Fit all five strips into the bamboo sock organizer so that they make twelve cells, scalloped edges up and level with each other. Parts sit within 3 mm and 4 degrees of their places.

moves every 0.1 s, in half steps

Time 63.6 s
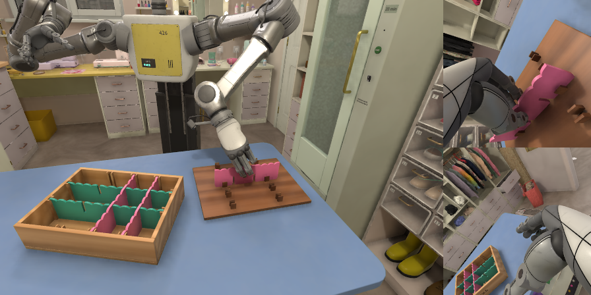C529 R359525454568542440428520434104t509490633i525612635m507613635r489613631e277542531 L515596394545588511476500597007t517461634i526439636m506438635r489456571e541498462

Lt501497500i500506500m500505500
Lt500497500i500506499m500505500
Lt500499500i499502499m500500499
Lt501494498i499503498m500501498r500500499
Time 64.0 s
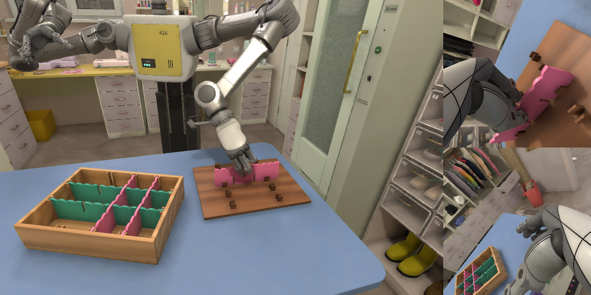C529 R359525454568542440428520434104t509490633i525612635m507613635r489613631e277542531 L515596394545588511476500597002t517461635i526442636m506442636r489456571e541498462

Lt501489496i498504498m500502498r500500497
Lt501488496i498506498m500504498
L501496503t501490497r500500497
L501484503t501490497i499507498m500505498r500500497
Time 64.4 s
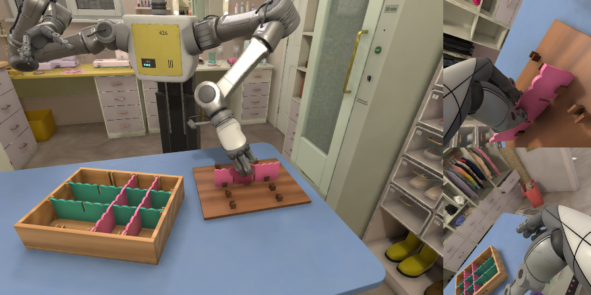C529 R359525454568542440428520434104t509490633i525612635m507613635r489613631e277542531 L515596394545588511476500597001t517459634i525442636m507441635r489456568e541498462

L499468502t501490497r500500497
L499450502t501490496r500500497
L501436503t501490496r500499497
L501426503t501490496r500499497e505460518
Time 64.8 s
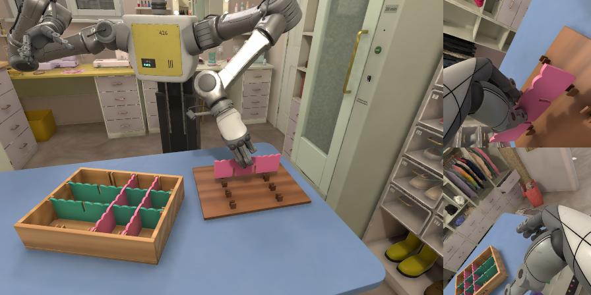C529 R359525454568542440428520434104t509490633i525612635m507613635r489613631e277542531 L515587394545588511476500597001t517459634i526443636m507442635r489456564e543493465

L499426502t501490497r500499497e501460516
L500444500e501472512
L502464501e498486504
L501484503t501489497i498505498r500499499
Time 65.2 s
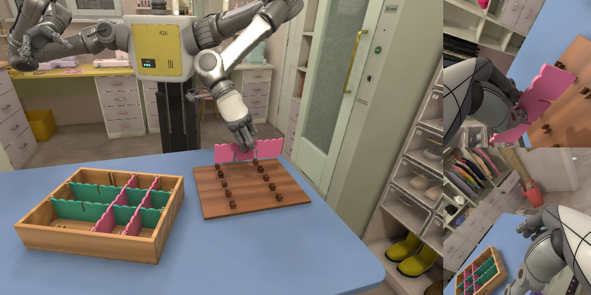C529 R359524454568542440428520434104t509490633i525612635m507613635r489613631e277542531 L515575394545588511476500597001t517459634i526443636m507442635r489455561e544487468

Lt501489497
Lt501490497r500498499
hold
L497496501t501490496
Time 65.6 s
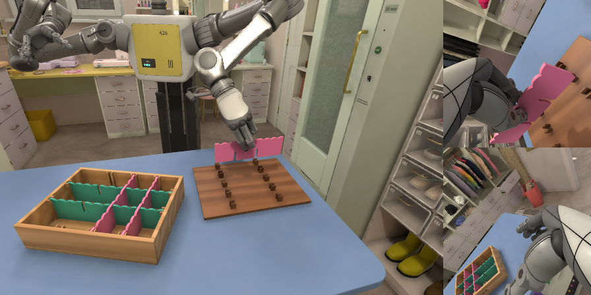C529 R359525454568542440428520434104t509490633i525612635m507613635r489613631e277542531 L515575394545588511476500597001t517459634i525442636m507442635r489453560e544487468

L484494497500502500500t501490496
L465492490500506500500t501490496
L437490483500522500500t501490497
L417488479498538499500t501490497e469498477
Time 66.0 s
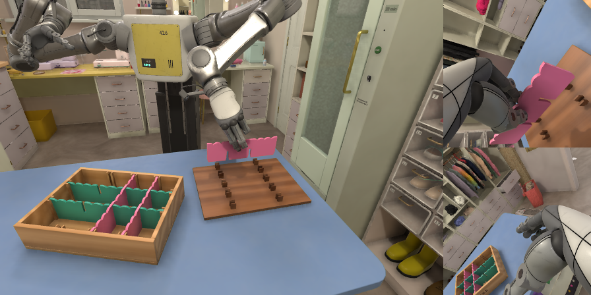C529 R360525454568542440428520434104t509490633i525612635m507613635r489613631e277542531 L508574392546588508483500599001t517459634i525442636m507442635r489453560e541487466

L409488477497550501500t501490497e474498481
L413490479497556501500t501490497m499504498e484500488
L415492480497558501500t501490497e487504490
L415494480497558501500t501490497e488508488
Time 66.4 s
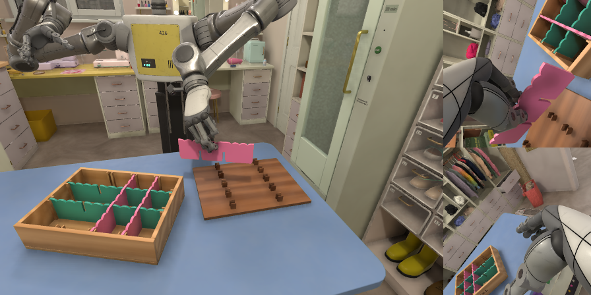C529 R359525454568542440428520434104t509490633i525612635m507613635r489613631e276542531 L489572386546588489521501598001t517459634i525442636m507442635r489453560e537486463

L415496478496558503500t500490497e488510488
L415498478498558504500t500490497
L417498479498560504500t500490497
L418496477498560504500t500490497
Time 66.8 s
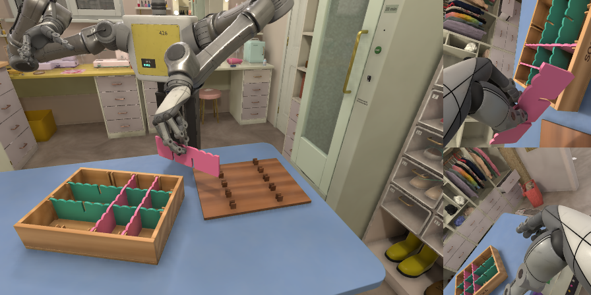C529 R359525454568542440428520434104t509490633i525612635m507613635r489613631e277542531 L470571380537588471559502581001t517459634i525442636m506442635r489453560e534488460

L418498477496558503500t500490497
L418500477498558504500t500490497e467510476
L418502477498558504500t500490497e457504473
L419502475498558504500t500490497e447502471
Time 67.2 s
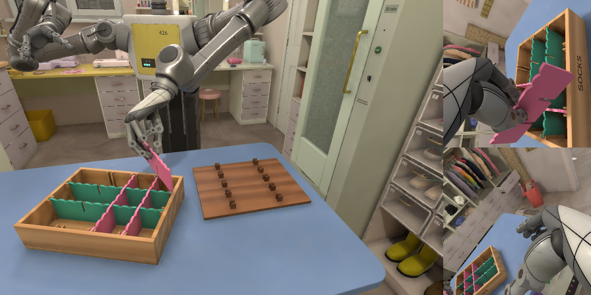C529 R359524454568542440428520434104t509490633i525612635m507613635r489613631e277542531 L455572375523588459584504555001t517459634i525442636m506442635r489453560e527489456

L419504475498560504500t500490497e433498468
L418504472498560504500t500490496
L418508472498558504500t500490496
L418508472500554504500t500490497e386504464
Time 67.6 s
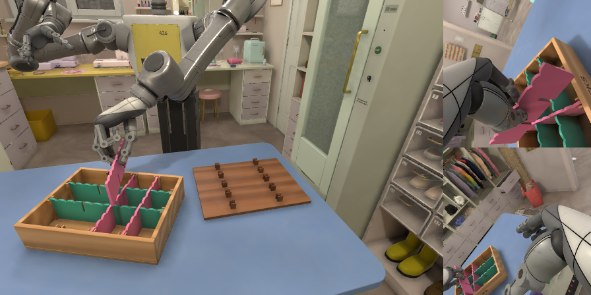C529 R359525454568542440428520434104t509490633i525612635m507613635r489613631e277542531 L434573368500588453599506510001t517459634i525442636m506442635r489453560e510486450

L423512475500542504500t500490497e396526466
L434518480499530502500t500490497e416542471
L455518488t500490497e448542480
L477512493500504500500t500490497e473534487
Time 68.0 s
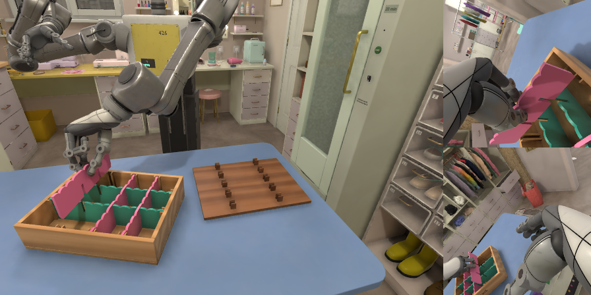C529 R359525453568542440428520434104t509490633i525612635m507613635r489613631e276542531 L419577363488588454599507487001t517459634i525442636m506442635r489453560e493491444

L491504500t500490497e486522491
L499500502499500502500t500490497e493512497
Lt499490497
Lt499490497
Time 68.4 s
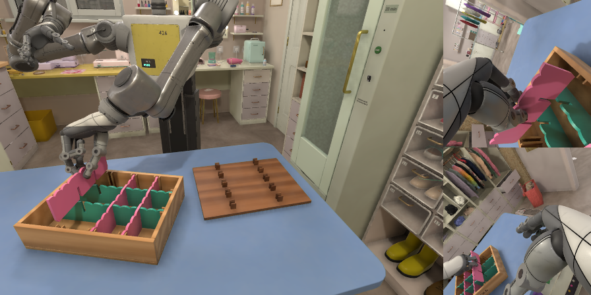C529 R359525454568542440428520434104t509490633i525612635m507613635r489613631e277542531 L418578363488588454599507487001t517459634i525442636m506442635r489453560e493493444

L503498504t499490497
Lt499490497
L503502504500502500500t499490496
L505510503499504497500t499490496m500503499
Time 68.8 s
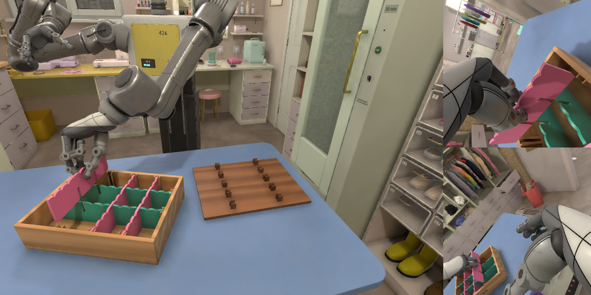C529 R359525454568542440428520434104t509490633i525612635m507613635r489613631e276542531 L418578363487588454599507486001t517459634i525442636m506442635r489453560e493493444

L505512503499504497500t499490496
Lt499490497
L504502502t499490497m500504498
L503508504t499490497
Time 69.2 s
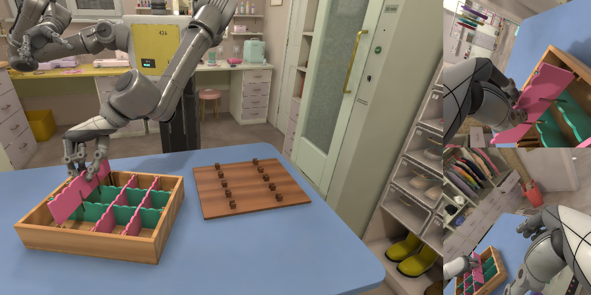C529 R359525454568542440428520434104t509490633i525612635m507613635r489613631e276542531 L418580363488588454599506485001t517459634i525442636m507441635r489453560e492495443

L503518504t499490497
L504524502t499490497
L504520502t499490496
Lt499490496
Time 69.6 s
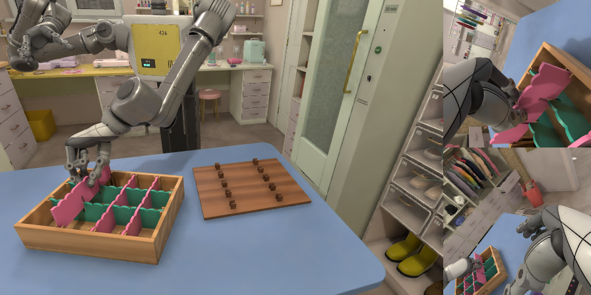C529 R359525454568542440428520434104t509490633i525612635m507613635r489613631e276542531 L418585363488588454599506485001t517459634i525442636m507442635r489453560e492498443

Lt499490497
Lt499490497i499505498
Lt499490497
L501506503t499490497
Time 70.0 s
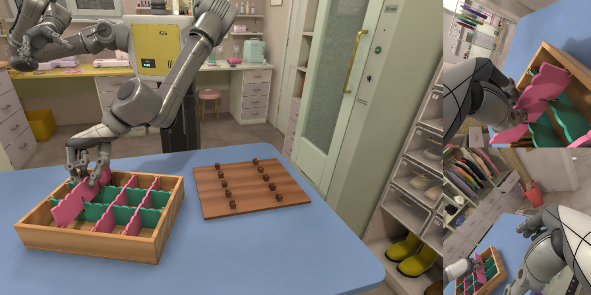C529 R359525454568542440428520434104t509490633i525612635m507613635r489613631e276542531 L418585363488588454599506485001t517459634i526442636m507442635r489453560e493498443

L501518503501500503500t499490496
L503530504t499490496
L504536502t499490496
L502536501t498490497
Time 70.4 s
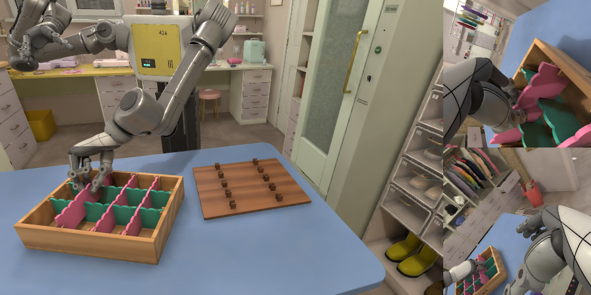C529 R359525454568542440428520434104t509490633i525612635m507613635r489613631e277542531 L418591363487588455599507485001t517459633i526442636m507442635r489453560e493503442

L501534503t498491497
L503530504t498490497
L503522504t498490497
L503514504t498490497
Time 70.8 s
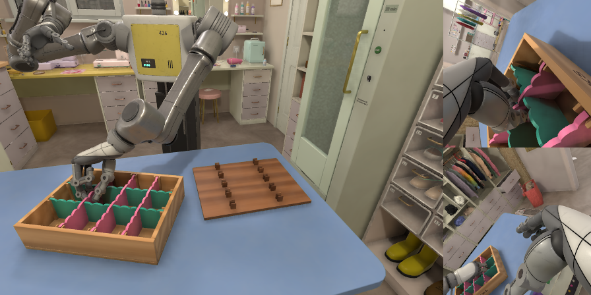C529 R359525454568542440428520434104t509490633i525612635m507613635r489613631e277542531 L418597363487588455599507485001t517459634i526442636m507442635r489453560e493508441

Lt498490497
Lt498490497
L502502501t498490497
Lt498490497
Lt498490497
Lt499495498i500503499m500502499
Lt500500499i500501500m500501500
Lt500501500i500499500m500499500
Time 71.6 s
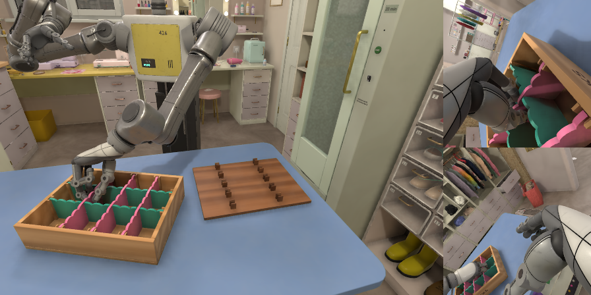C529 R359525454568542440428520434104t509490633i525612635m507613635r489613631e277542531 L418597363487588454599507485002t517460634i526442636m507442635r489453560e493509441

hold
Lt500501500i500498500m500498500
hold
Lt499505500i500494500m500495500
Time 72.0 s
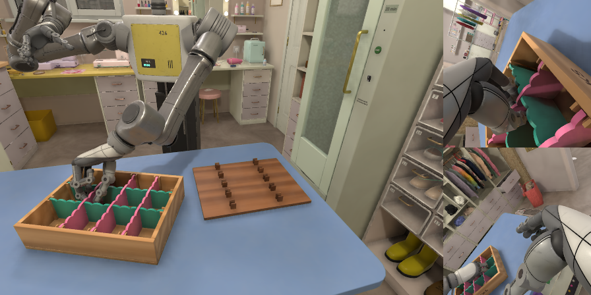C529 R359525454568542440428520434104t509490633i525612635m507613635r489613631e276542531 L418597363487588455599507485005t517461634i526440636m507439635r489453560e493509441

Lt499508500i500486500m500491500r500502505
Lt498510500i499484499m500489500
Li499486498r500501506
Lt499503500i499491498r500501506
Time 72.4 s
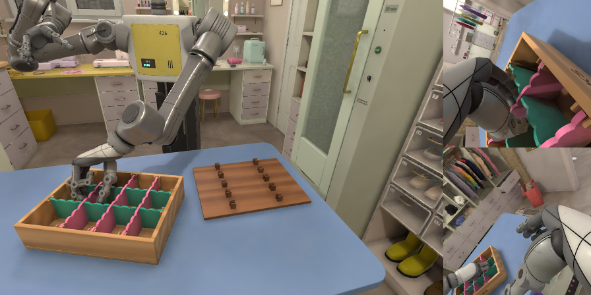C529 R359525454568542440428520434104t509490633i525612635m507613635r489613631e276542531 L418597363487588455599507485029t515471634i525423634m507428635r489455566e493509441

Li501501500r500501505
L503492504i501505501r500501504
L503482504r500501502
L503462504i500503501
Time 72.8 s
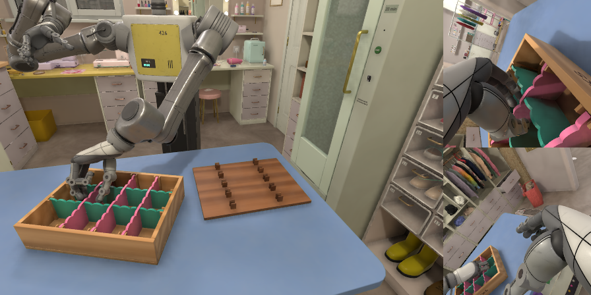C529 R359525454568542440428520434104t509490633i525612635m507613635r489613631e276542531 L418595363487588454599507485028t515472634i526426635m507428635r489456571e493508441

L504438502
L505420509502490501500
L510416520502478501500
L520418534500468500500
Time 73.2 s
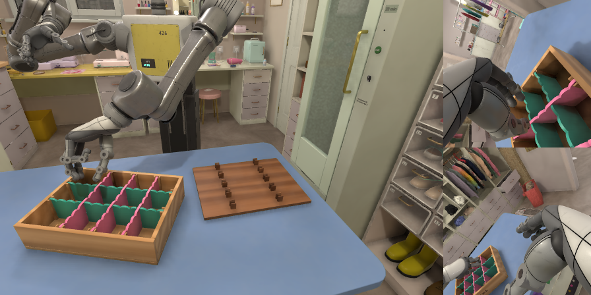C529 R359525454568542440428520433104t509490633i525612635m507613635r489613631e276542531 L419579365491588454600507495028t515472634i526427636m507428635r489457571e497495444

L529428547500464500500
L534442558500462500500
L537454566500462500500
L537466566500466500500
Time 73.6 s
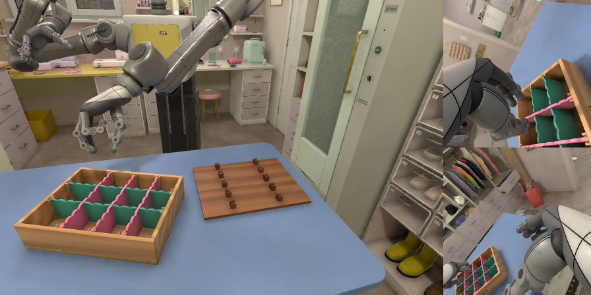C529 R359525454568542440428520433104t509490633i525612635m507613635r489613631e277542531 L427567378504588452597508522028t515471634i526427636m507428635r489457571e512485450

L535474561500472500500
L530484549501482498500
L520490532503490499500
L511496519
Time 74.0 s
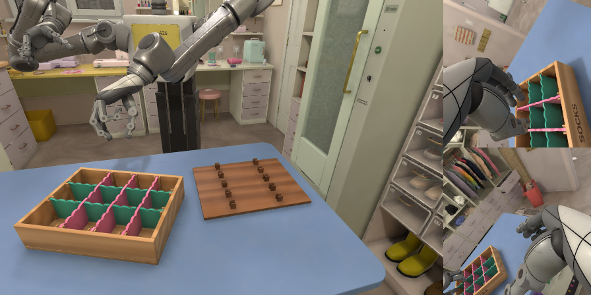C529 R359525454568542440428520434104t509490633i525612635m507613635r489613631e276542531 L432564386510588454594507534028t515471634i526427636m507428635r489457571e521483455

hold
hold
hold
hold
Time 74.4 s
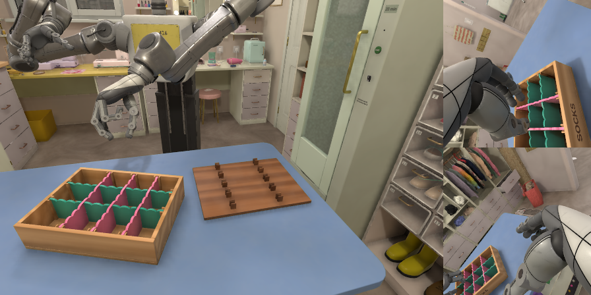C529 R359525454568542440428520434104t509490633i525612635m507613635r489613631e277542531 L432565387510588454594507534028t515471634i526427636m507428635r489457571e521483455

hold
hold
hold
hold
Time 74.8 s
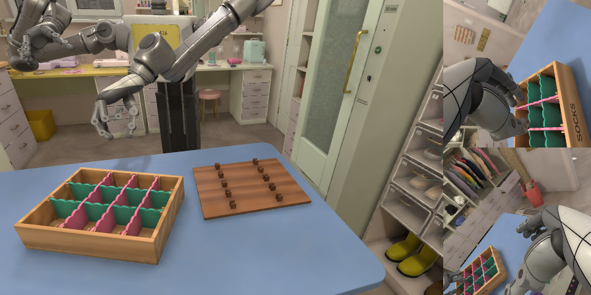C529 R359525454568542440428520434104t509490633i525612635m507613635r489613631e277542531 L432565387510588454594507534028t515471634i526427636m507428635r489457571e521483455

done
